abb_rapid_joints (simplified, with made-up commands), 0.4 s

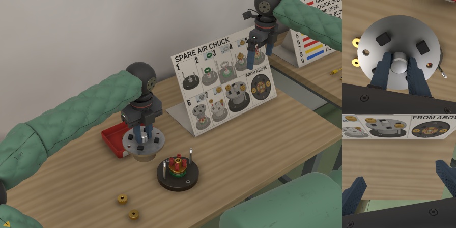R joints 19 110 1 103 113 -104 13, 531 -681 245, 0 0 -100, 0 -100 0, 110. L joints 119 12 -94 101 118 -87 73, 612 -183 175, 0 0 -100, -24 -97 0, 25. Torso joints 447. Camera -40 418 986, 52 -57 -64, -75 -67 -1
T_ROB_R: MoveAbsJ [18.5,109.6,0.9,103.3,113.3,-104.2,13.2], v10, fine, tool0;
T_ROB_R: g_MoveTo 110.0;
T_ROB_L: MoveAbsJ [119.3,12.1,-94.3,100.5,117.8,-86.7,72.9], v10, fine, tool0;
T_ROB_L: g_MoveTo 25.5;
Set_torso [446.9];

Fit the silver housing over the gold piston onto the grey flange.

T_ROB_R: MoveAbsJ [18.4,109.6,0.9,103.5,113.2,-104.1,13.3], v10, fine, tool0;
T_ROB_L: MoveAbsJ [121.4,6.4,-91.9,101.1,120.4,-85.8,79.4], v300, fine, tool0;
T_ROB_L: g_MoveTo 14.7;
Set_torso [449.1];
